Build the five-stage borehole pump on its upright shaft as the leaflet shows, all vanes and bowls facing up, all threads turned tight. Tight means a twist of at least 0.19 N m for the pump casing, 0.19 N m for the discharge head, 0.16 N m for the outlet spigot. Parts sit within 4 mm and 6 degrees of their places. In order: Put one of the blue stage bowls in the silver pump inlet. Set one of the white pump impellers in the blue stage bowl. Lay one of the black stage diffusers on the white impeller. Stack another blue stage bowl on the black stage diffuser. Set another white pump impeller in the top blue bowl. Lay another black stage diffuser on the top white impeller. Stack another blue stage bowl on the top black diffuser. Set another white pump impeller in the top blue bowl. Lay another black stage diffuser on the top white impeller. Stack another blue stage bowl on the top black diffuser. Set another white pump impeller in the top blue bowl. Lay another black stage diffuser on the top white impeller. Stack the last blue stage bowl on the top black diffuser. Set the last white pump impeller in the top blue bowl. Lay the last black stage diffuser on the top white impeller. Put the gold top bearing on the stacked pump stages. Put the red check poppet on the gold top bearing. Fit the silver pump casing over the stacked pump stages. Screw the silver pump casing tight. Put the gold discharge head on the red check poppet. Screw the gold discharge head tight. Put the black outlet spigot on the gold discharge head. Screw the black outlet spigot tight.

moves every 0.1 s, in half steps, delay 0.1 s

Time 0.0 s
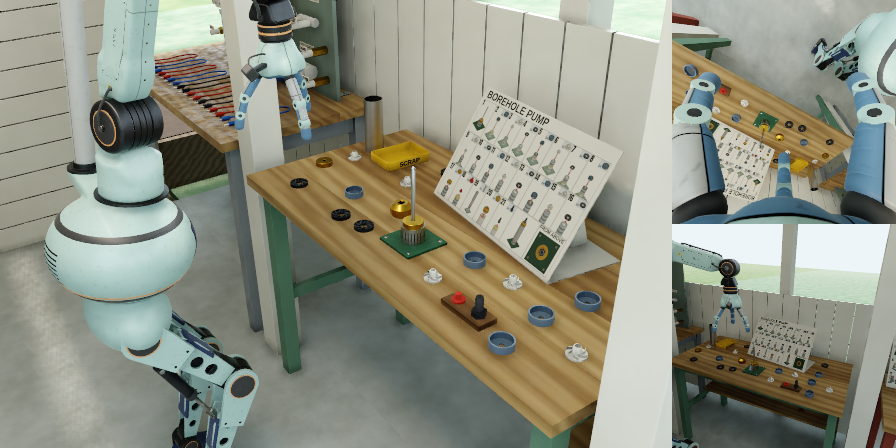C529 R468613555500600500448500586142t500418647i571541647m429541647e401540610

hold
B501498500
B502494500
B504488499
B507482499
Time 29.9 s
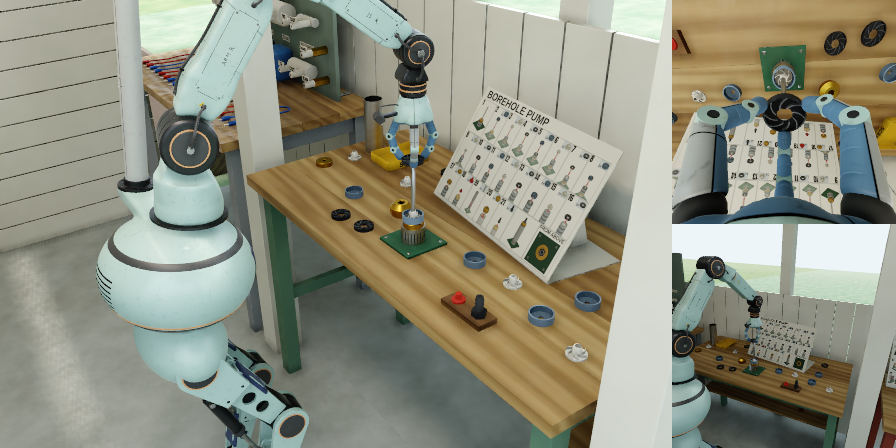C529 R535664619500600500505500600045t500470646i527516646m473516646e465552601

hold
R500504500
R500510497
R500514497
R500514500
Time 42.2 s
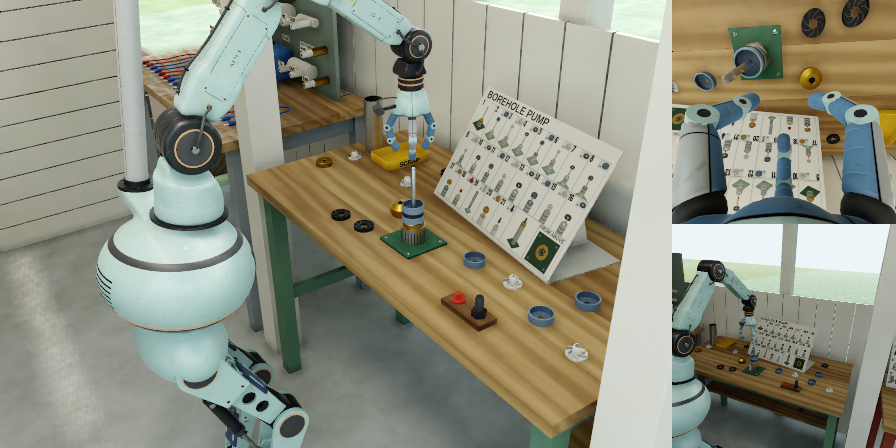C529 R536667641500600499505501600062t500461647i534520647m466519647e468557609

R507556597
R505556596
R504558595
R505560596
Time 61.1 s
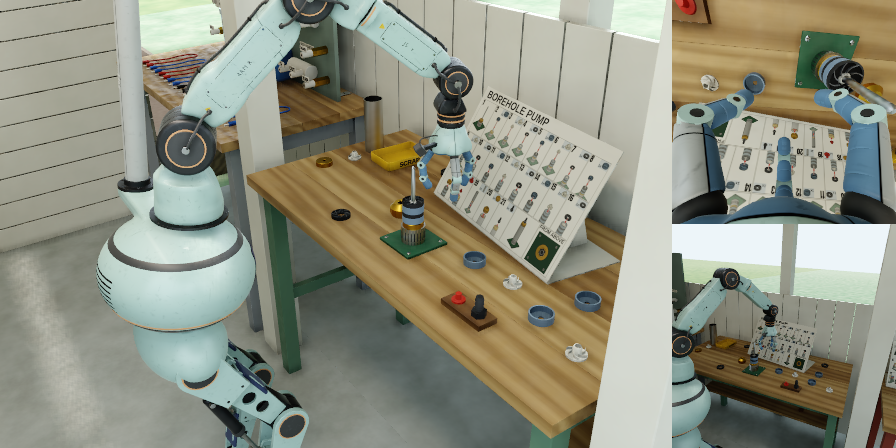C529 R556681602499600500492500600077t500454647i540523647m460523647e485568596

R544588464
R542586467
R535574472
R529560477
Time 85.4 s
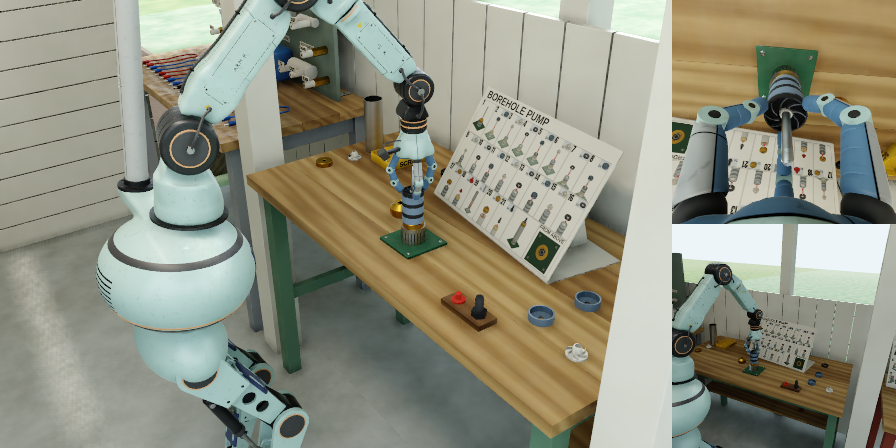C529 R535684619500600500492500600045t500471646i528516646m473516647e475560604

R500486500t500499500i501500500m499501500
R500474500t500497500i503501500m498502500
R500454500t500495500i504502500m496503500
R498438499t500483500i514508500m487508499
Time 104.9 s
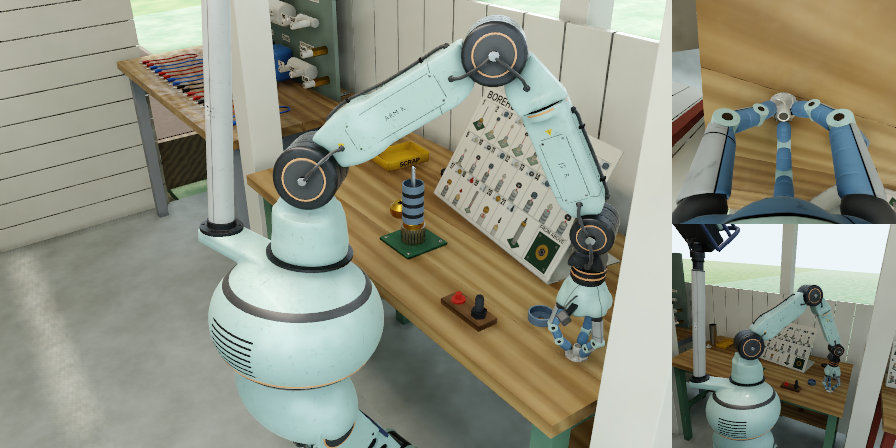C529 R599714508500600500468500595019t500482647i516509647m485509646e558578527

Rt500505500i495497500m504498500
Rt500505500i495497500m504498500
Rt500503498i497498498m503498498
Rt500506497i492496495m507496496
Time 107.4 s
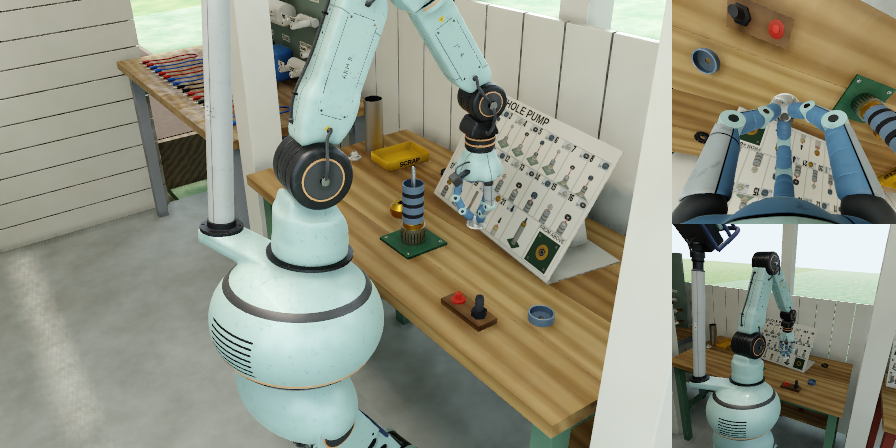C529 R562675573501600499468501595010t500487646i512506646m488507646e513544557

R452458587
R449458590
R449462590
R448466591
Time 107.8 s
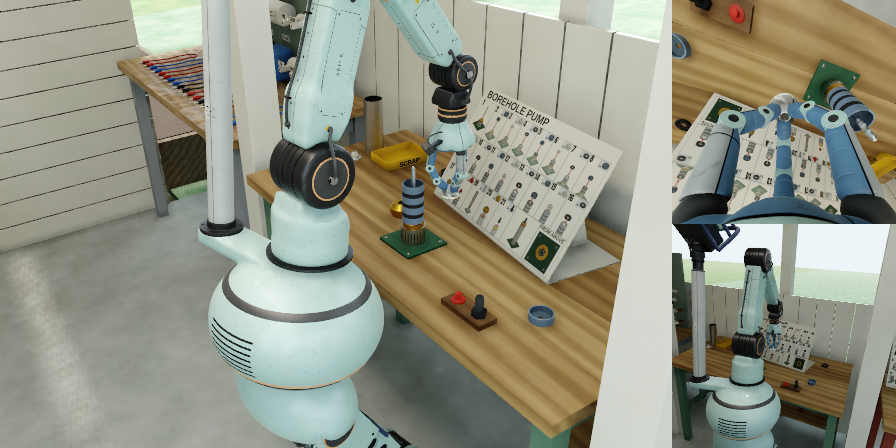C529 R551666592501600499468501595010t500487646i512506646m488507646e503541557

R449472593
R448478591i489495494m509495495
R455486579
R465492564
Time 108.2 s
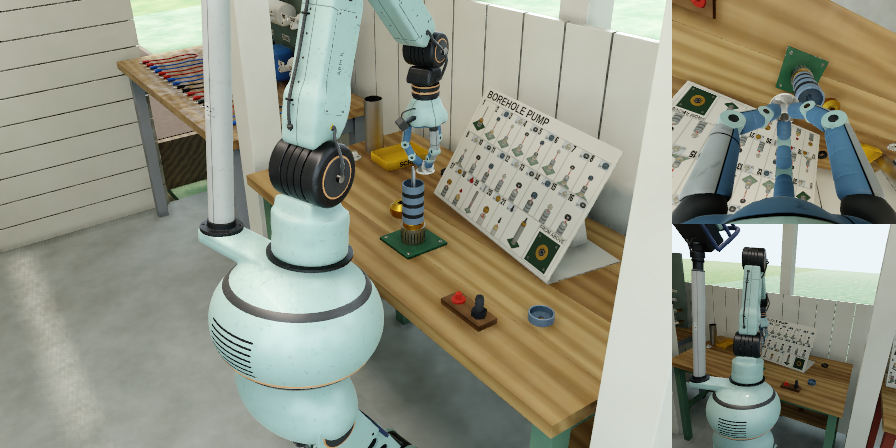C529 R540661611501600499468501595010t500488646i512507646m488507646e499541559

R478496544
R486500527
R494500513
hold
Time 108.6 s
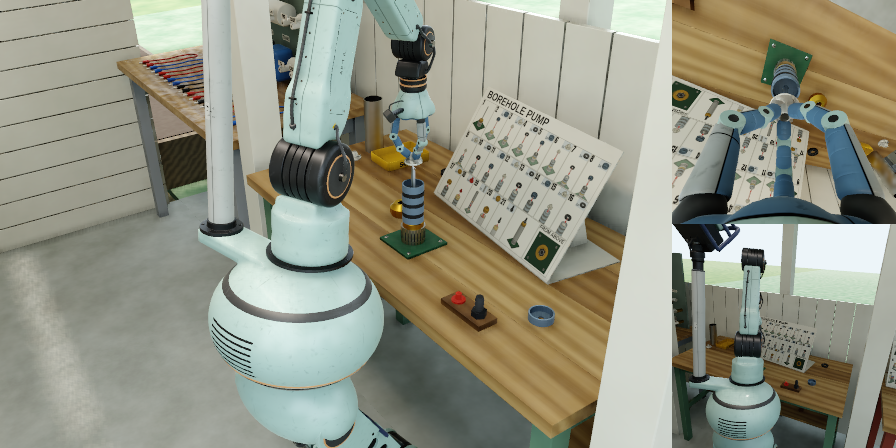C529 R535660619500600500468501595010t500488646i512507646m488507646e500541563

R500500500502500501500
hold
hold
R501506498
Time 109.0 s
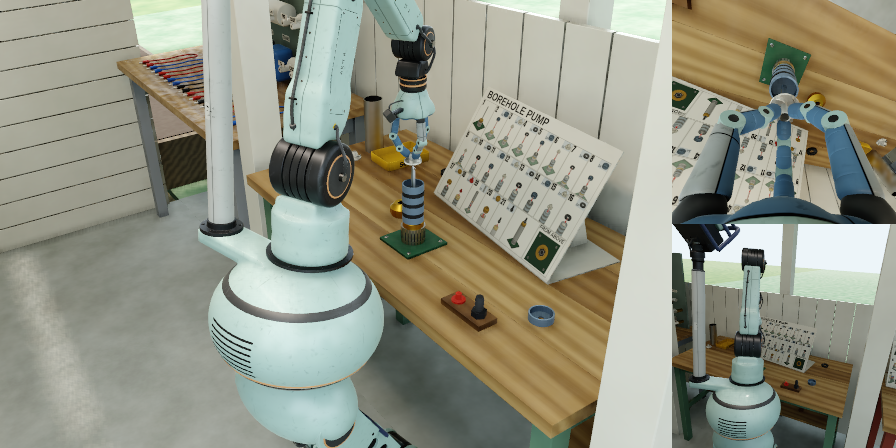C529 R535660620500600500468500595010t500488646i512507646m488507646e500542563

R501512498
R501516498
R500516500
R500514500
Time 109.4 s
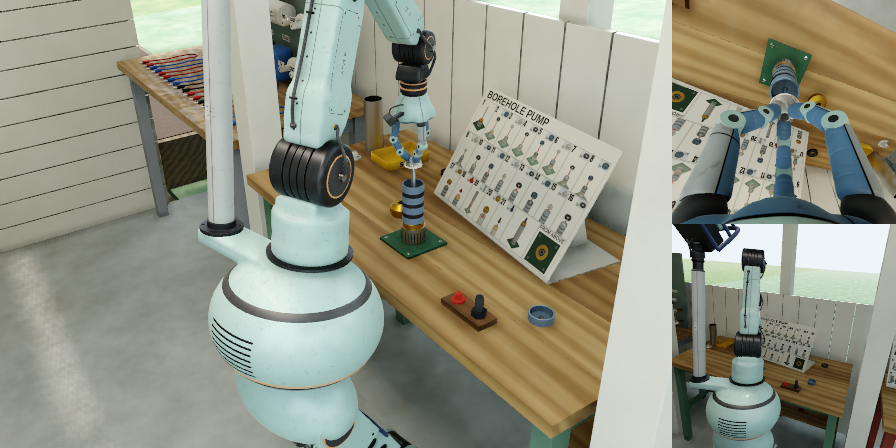C529 R536663619500600500468500595010t500488646i512507646m488507646e500542564

R500514500
R500520500
R500530500i490493494m510496495
R500546500
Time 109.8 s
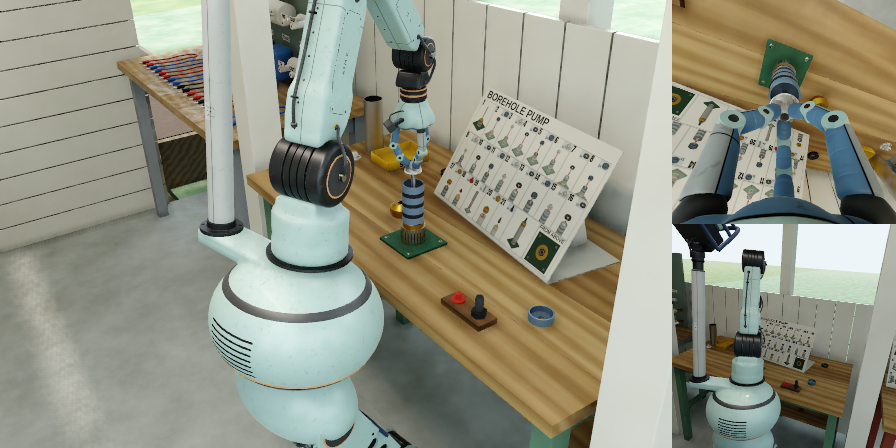C529 R535668619500600500468500595010t500488646i512507646m488507646e503543567

R500554500
R500544500
R500528500
R500514500
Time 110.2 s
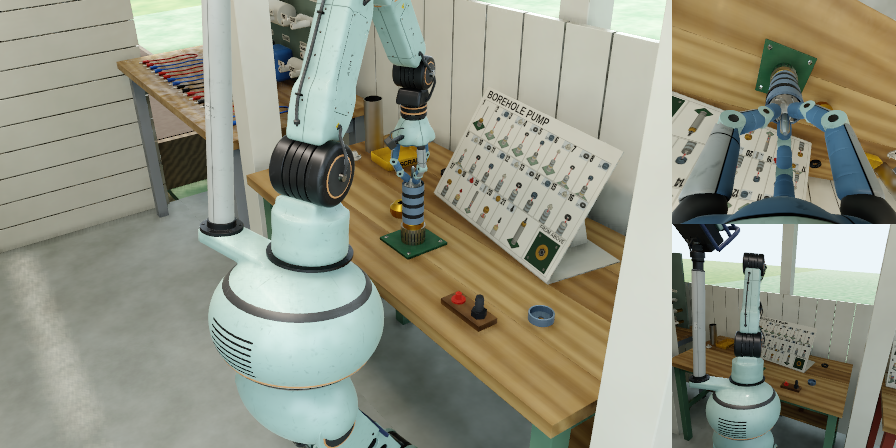C529 R535677619500600500468500595010t500487646i512506646m489507646e506546572

R500506500
R500502500
R500502500
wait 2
R500500500t500504498i494497497m505497498
R500494500t500499500i499500500m501500500
R500484500t500498500i502501500m498501500
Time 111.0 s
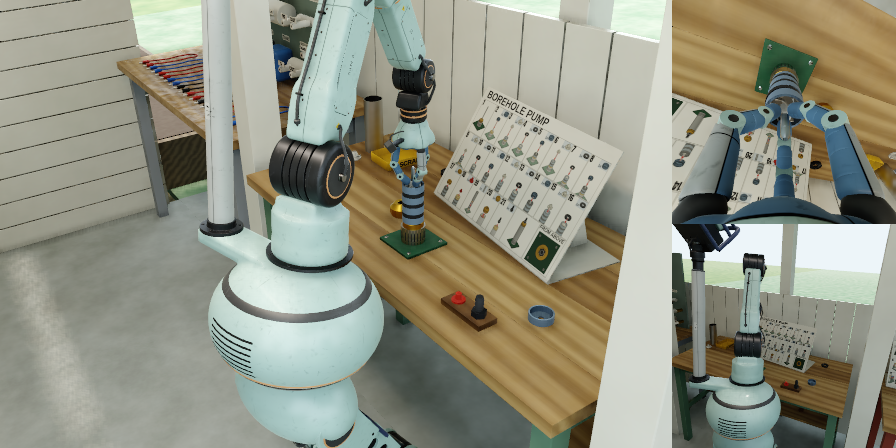C529 R535678619500600500468500595011t500487646i512506646m488507646e506547573

R500472500t500496500i504502500m497502500
R504452495t500489500i509505500m491505500
R512440489t500478500i519511500m480511500
R538450469t500471500i525515500m474514500
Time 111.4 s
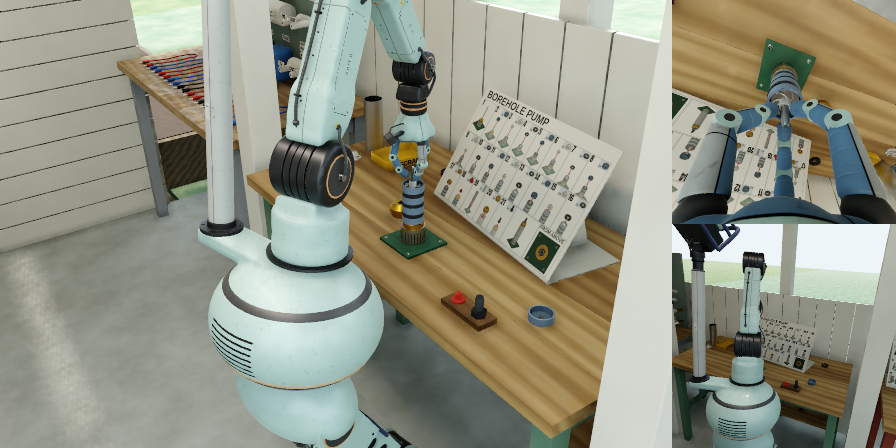C529 R536670619500600501468499595025t500479646i518510647m483510646e503543567

R564470449i519512500m480511500
R578492437
R581506434
R582512432
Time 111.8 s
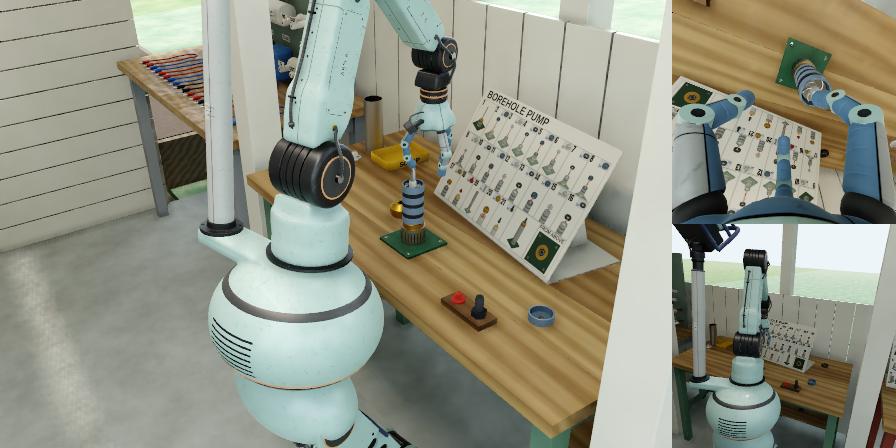C529 R550665607499600501468499595076t500454646i539523647m461523646e505543562

R582514432
R585514432
R586514430
R583514431
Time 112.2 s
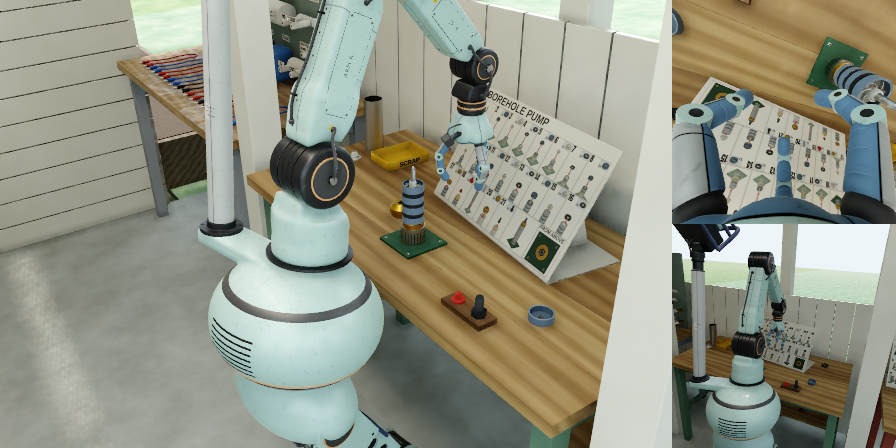C529 R565667595499600501468499595077t500453646i540523647m460523646e511544561

R583514431
R583512431
R585512432
R585514432
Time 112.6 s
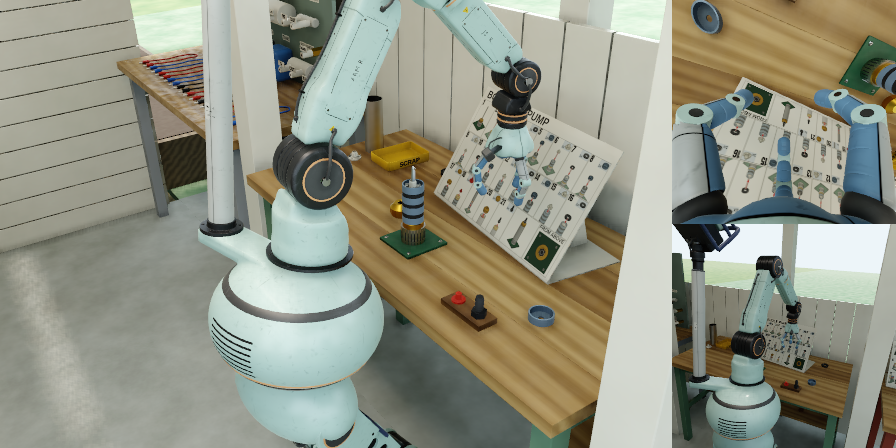C529 R583669580499600501468499595077t500453646i540523647m460523646e521548560

R585518435
R586522443
R589528453
R593538464
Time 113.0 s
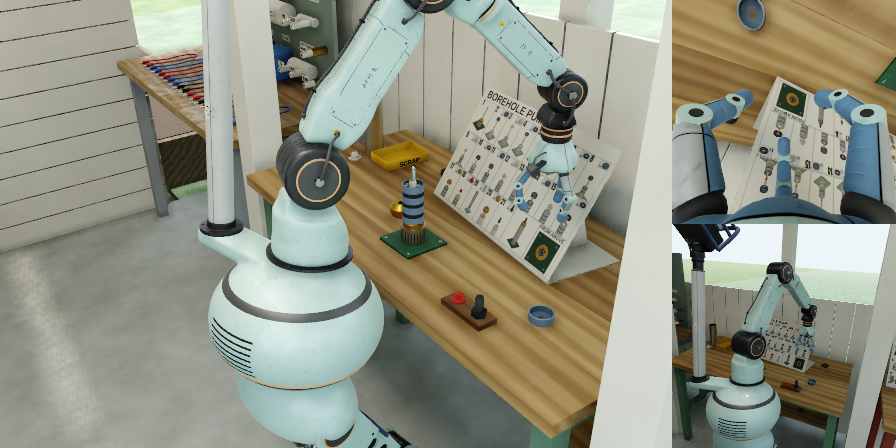C529 R601673566499600501468499595077t500453646i540523647m460523646e534555556

R594546475
R593554489
R588558501
R587562510
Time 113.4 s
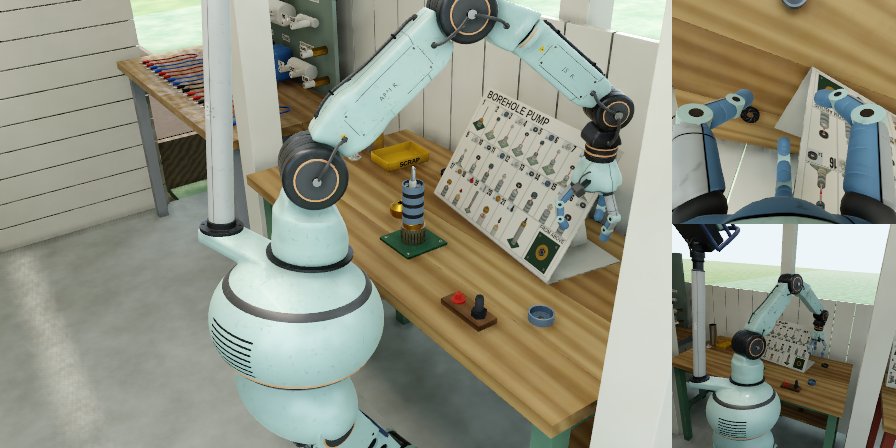C529 R621682560499600500468499595077t500453646i540523647m460523646e550569554

R587564516
R586566517
R583564517
R572556516
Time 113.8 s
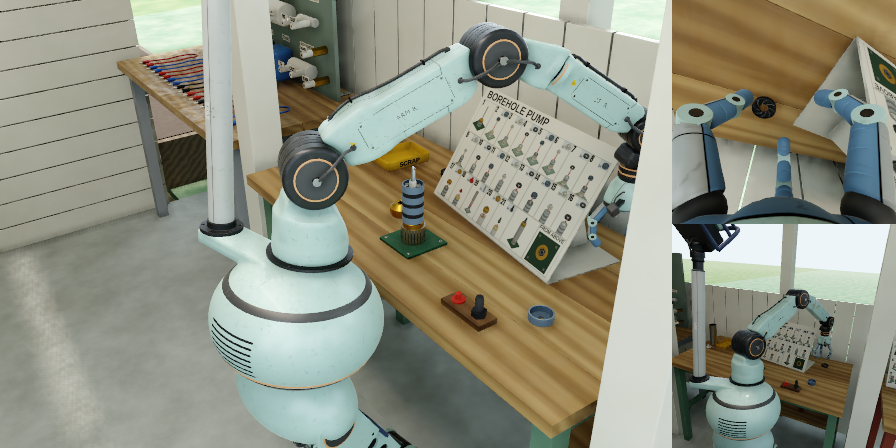C529 R640695562499600500468499595077t500453646i540523647m460523646e564590555

R556544514
R537530511500500497500
R522520507
R512510504
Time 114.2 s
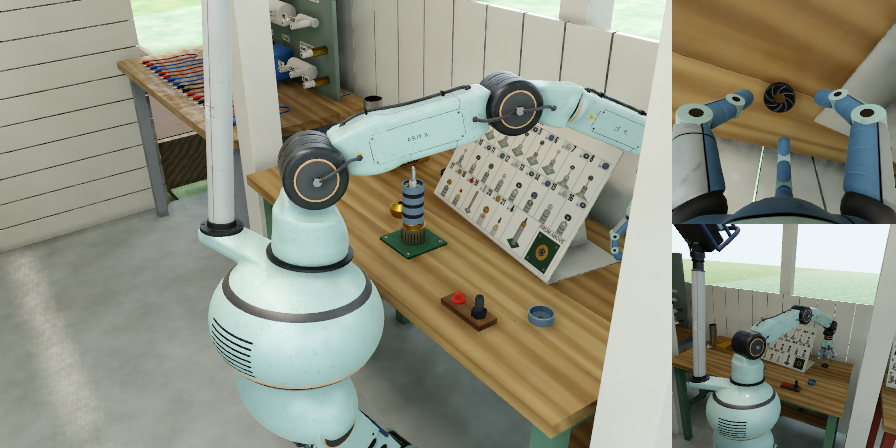C529 R652704565499600500468500595077t500453646i540523647m460523646e571611555

hold
hold
hold
R501522498t500505500i496497500m504498500
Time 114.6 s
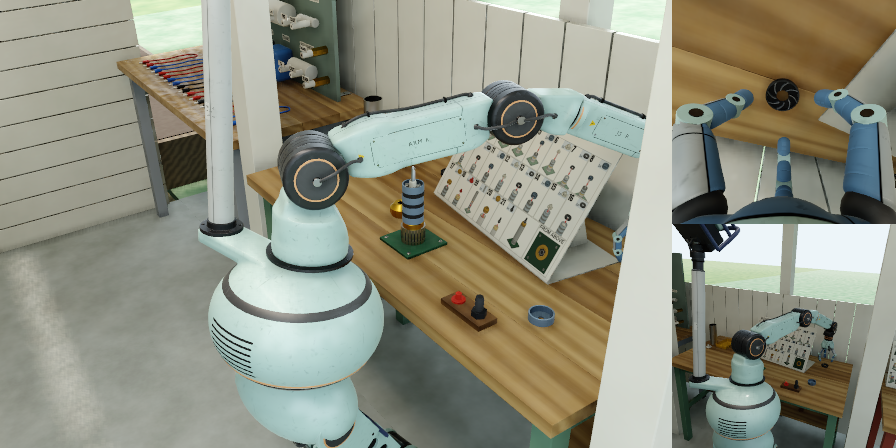C529 R653706565500600500468500595077t500453646i540523647m460523646e572614555

R501544496
R501550496t500505500i496497500m504498500
R501544498t500505500i495497500m504498500
R501532498t500505500i495498500m504498500
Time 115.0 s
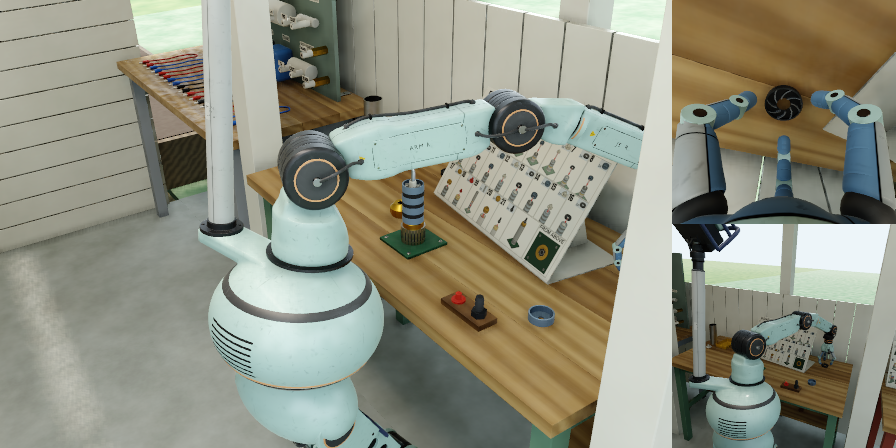C529 R654713564499600500468500595069t500458646i537521647m463521646e573620555

R500520500t500505500i495498500m504498500
Rt500505500i495497500m504498500
Rt500505500i495497500m504497500
Rt500505500m504497500
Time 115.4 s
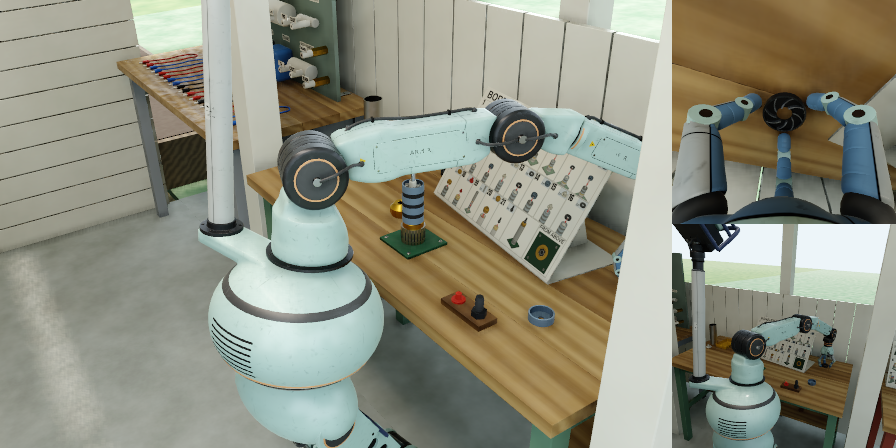C529 R653717564500600500468500595058t500464647i532519647m467519646e573623555

Rt500505500i495497500m504498500
Rt500505500i495497500m504498500
Rt500501500i498499500m504498500
Rt500502499i496498498m503498499
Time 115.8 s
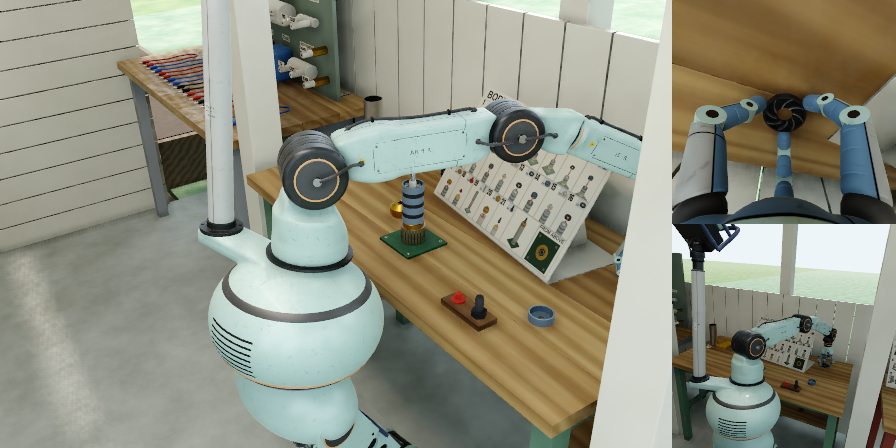C529 R653717564500600500468500595049t500469647i528517647m471517647e573623555

Rt500506498i491495497m508495497
Rt500510497i486492495m512493496
Rt500510497m512493496
hold
R500498500
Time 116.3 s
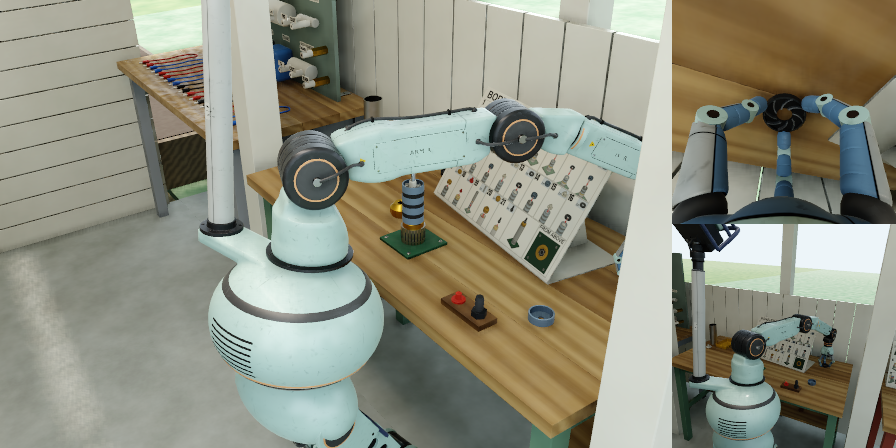C529 R654718564500600500468500595046t500470646i527516646m472516646e573623555

R500496500
R500492500
R500486500
R498478499
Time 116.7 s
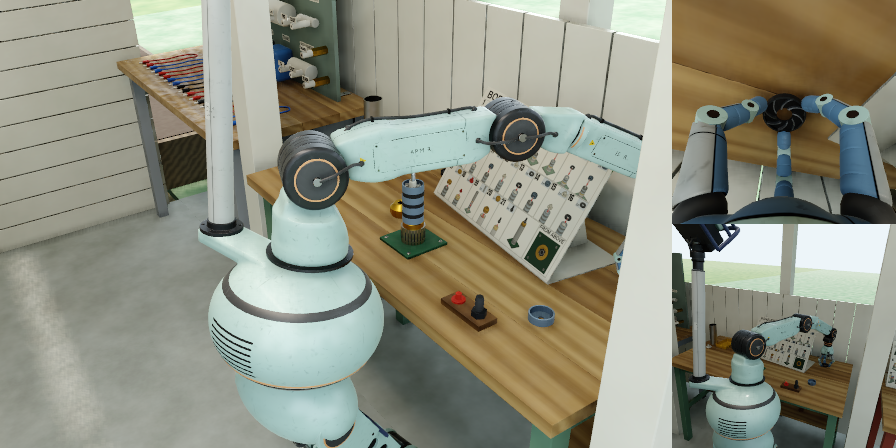C529 R654717564500600500468500595046t500470646i527516646m472516646e573622555

R488464498
R475448496
R451438491
R429434487
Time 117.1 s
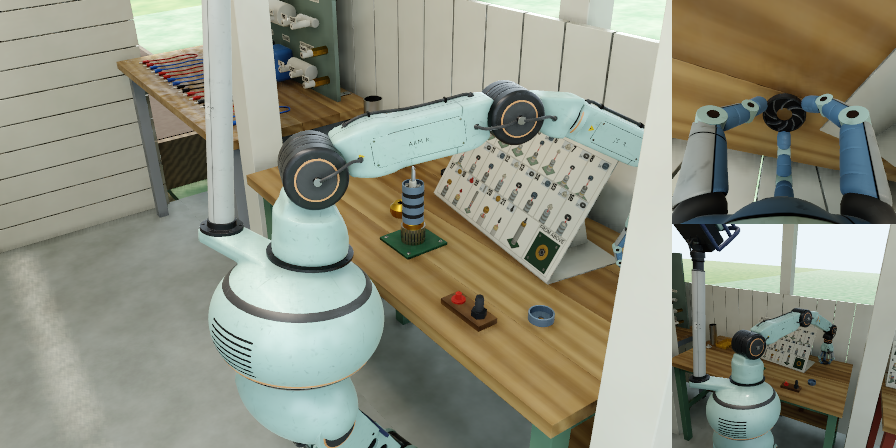C529 R650707564500600500468500595046t500470646i527516646m472516646e570605555

R419432487
R416432487
R417434488
R417434488
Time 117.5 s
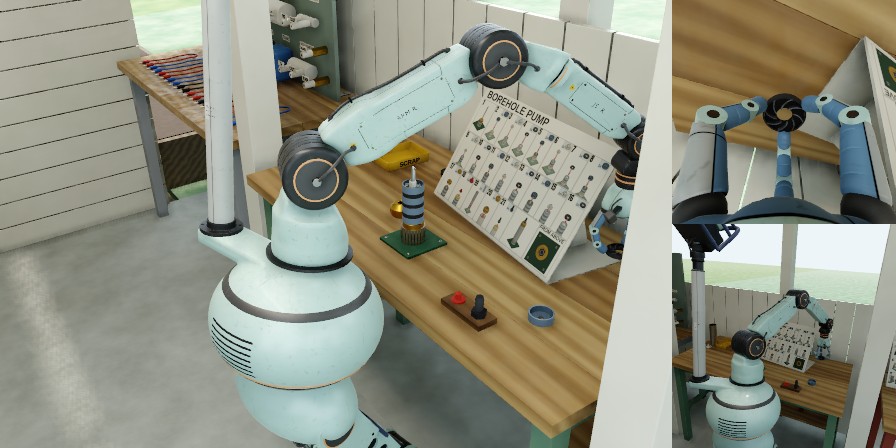C529 R635695561501600500468500595046t500470646i527516646m472516646e561585555

R415436494
R412440502
R409448518
R411456529
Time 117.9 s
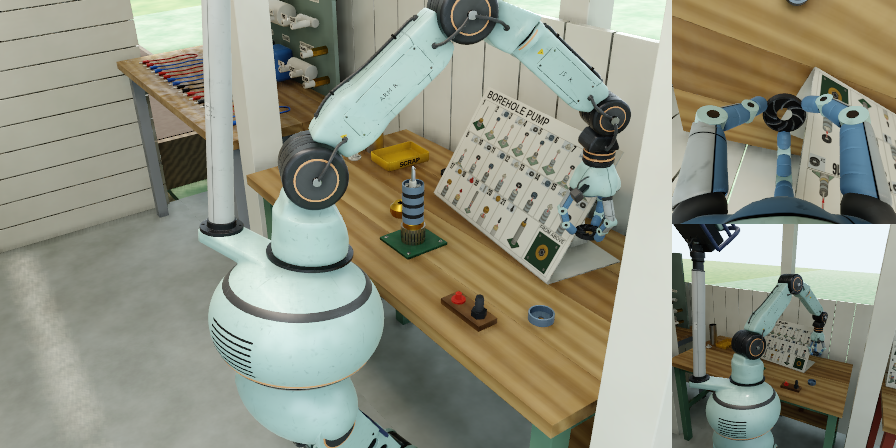C529 R616681560501600500468500595046t500470646i527516646m472516646e547565555

R412464540
R411472552
R416480561
R419484566
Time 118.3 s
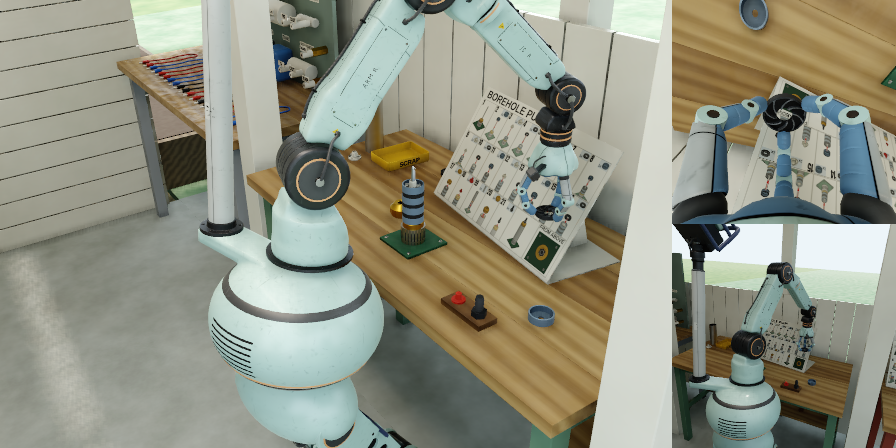C529 R597673568501600500468500595046t500470646i527516646m472516646e531553557

R420486569i488493496m511492496
R418488571
R420488569
R421488567
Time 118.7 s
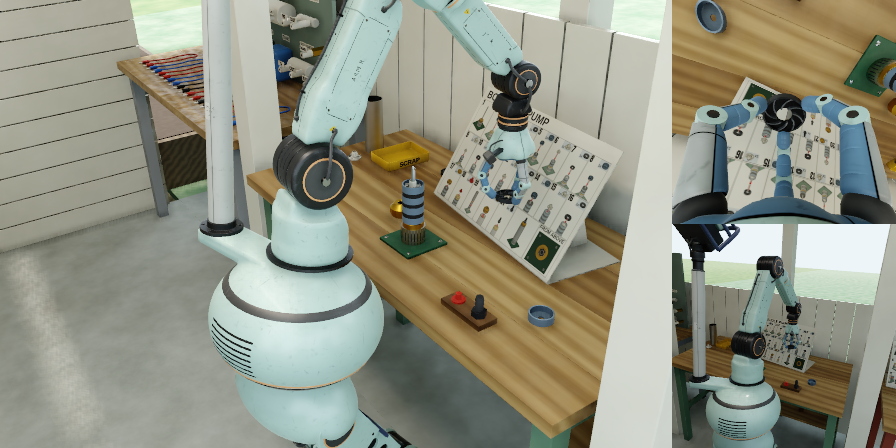C529 R579670583501600500468501595046t500470646i527516646m472516646e519547561

R420488569
R420488569
R418488571
R418488571
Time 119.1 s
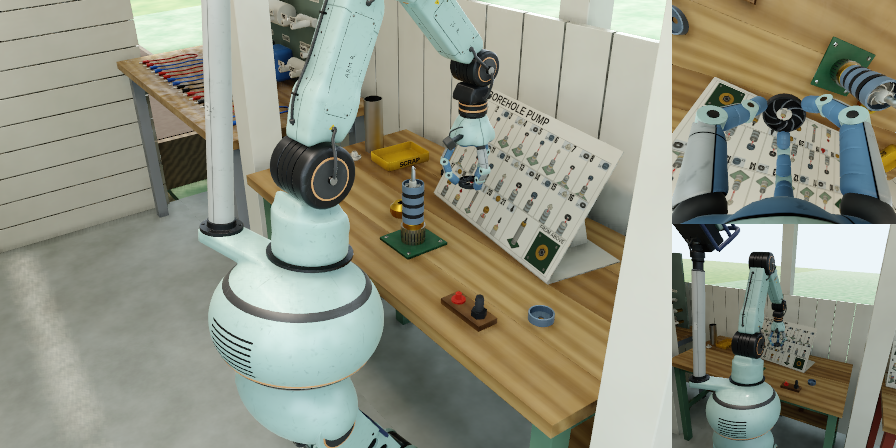C529 R562667597501600499468501595046t500470646i527516646m472515646e510544562

R418488571
R421488567
R434490557
R444490548
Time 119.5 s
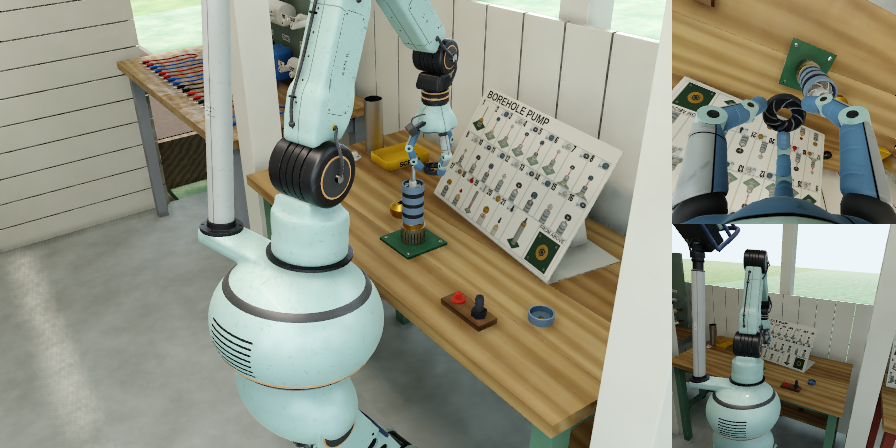C529 R543665613501600499468501595046t500470646i527516646m472515646e502542564

R463494534
R478496521
hold
hold
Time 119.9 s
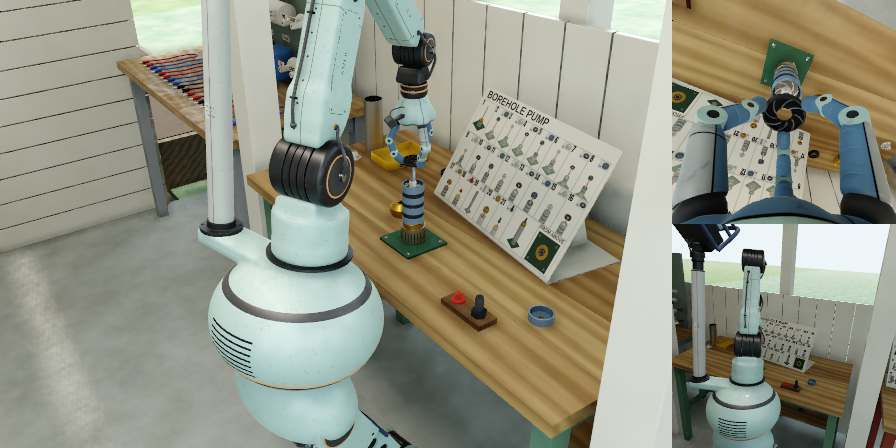C529 R536664619500600500468500595046t500470646i527516646m472515646e501542565

hold
R500506500
R498510499
R500512500
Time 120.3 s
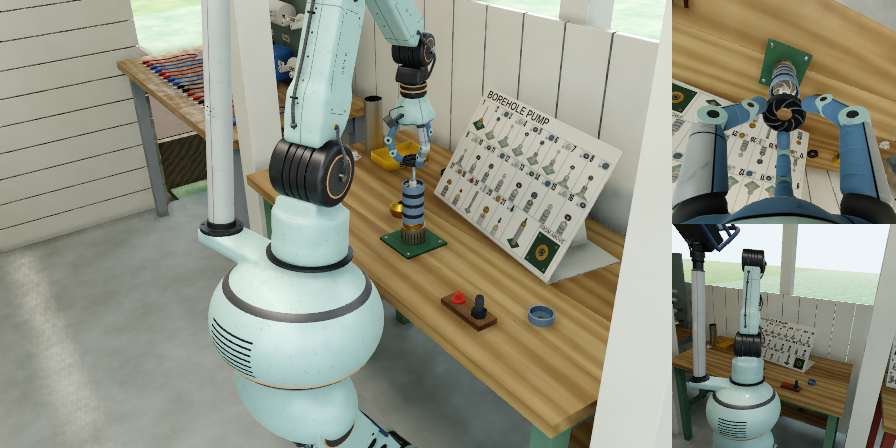C529 R535664619500600500468500595046t500470646i527516646m472515646e501543565

R500514500
R500516500
R500520500
R500530500
